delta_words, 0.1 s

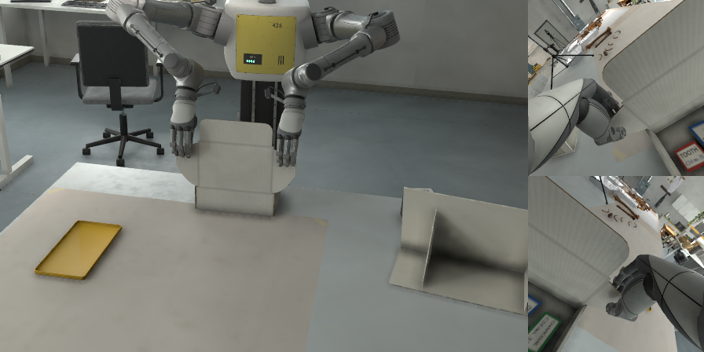R -203 775 1755, 0 100 2, -14 2 -99, 25, tips 15 30 134, 24 71 135, 7 71 135, -12 72 132. L 85 775 1714, 1 100 1, 14 -1 99, 26, tips 15 -30 134, 25 -72 136, 6 -72 135, -11 -72 131. Base. Camera 975, 1 44 90, 100 -3 0

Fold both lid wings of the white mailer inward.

R right 0 close 1t501503500i500499501m500498501r500498500 L right 0 close 1t501498500i500502500m500501500r500502500 B500500500
